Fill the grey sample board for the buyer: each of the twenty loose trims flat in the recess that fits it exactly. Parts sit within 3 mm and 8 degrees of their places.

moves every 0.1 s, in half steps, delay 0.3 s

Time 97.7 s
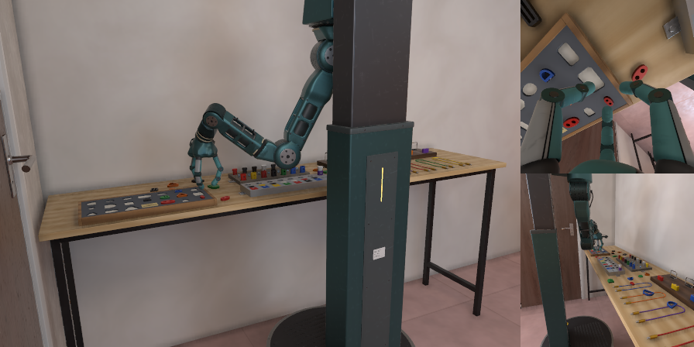C514 R457595594499600500581500441044t500470653i526515653m474515652e529575590

R516516501
R502504502
R498500500500500500500
hold
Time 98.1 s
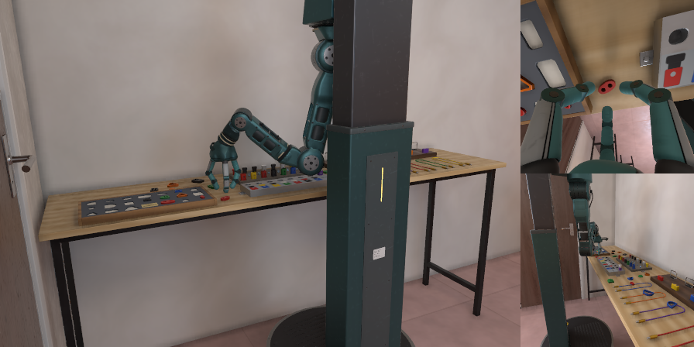C514 R469600596500600500595500469044t500470653i526515653m474515652e542578592

R500510500
R500530502
R500538502
R500532500500502500500
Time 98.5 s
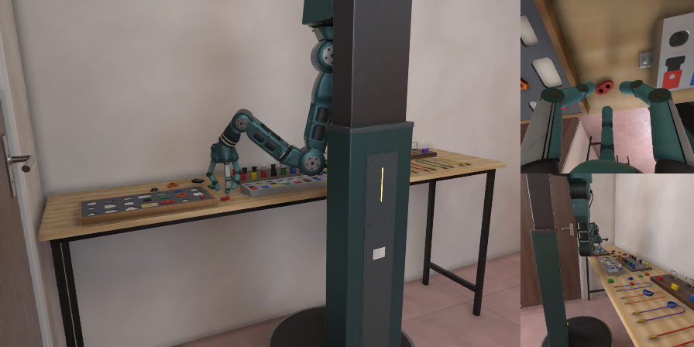C514 R469600596500600500595500469044t500470653i526515653m474515652e542578592

R500520500
hold
R502502500
hold
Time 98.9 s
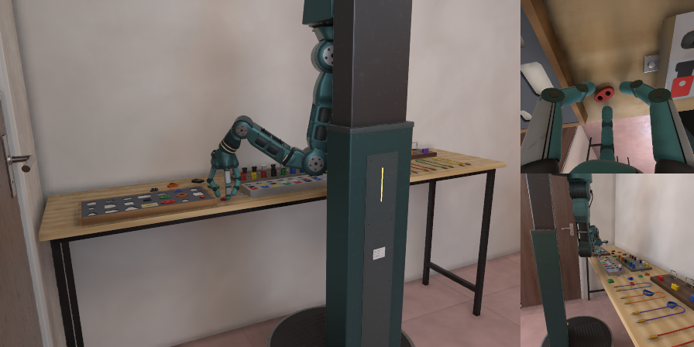C514 R469607596500600500595500469044t500470653i526515653m474515652e545578592

hold
Rt500506500i496498500m504498500
hold
Rt500506500i496497500m504498500
Rt500506500i496497500m504498500
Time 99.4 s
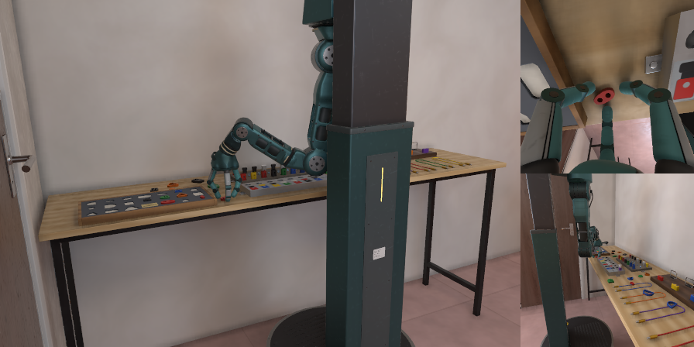C514 R469607596500600500595500469043t500470653i526515652m474515652e545578592

Rt500506500i496497500m504498500
Rt500506500i496497500m504498500
Rt500506500i496497500m504498500
Rt500506500i496497500m504498500
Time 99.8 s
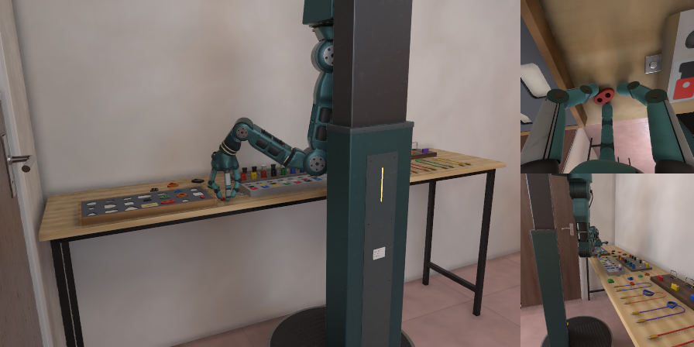C514 R469607596500600500595500469031t500478653i521512653m479512652e545578592

Rt500502499i499499500m501499500
Rt500502498i498499498m502499498
R502502500i498499498m502499498
R500496500i498499499
